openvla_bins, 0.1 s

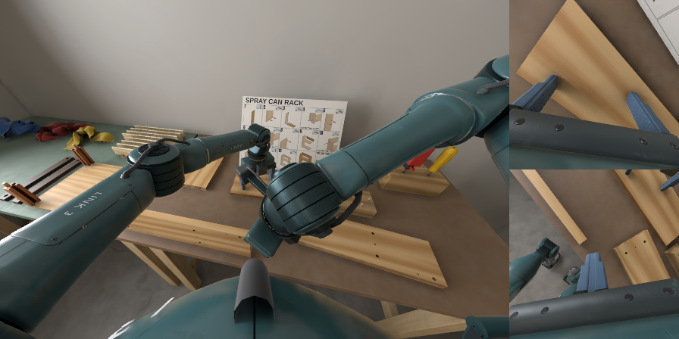R 21 126 366, -14 46 88, 58 -68 45, 0. L 11 49 667, 0 74 67, 92 -26 29, 108. Base. Head 0 42. Camera 513, 0 -74 -67

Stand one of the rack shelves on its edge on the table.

128 128 128 128 128 128 1 122 131 124 128 118 119 251 128 128 128 128 128
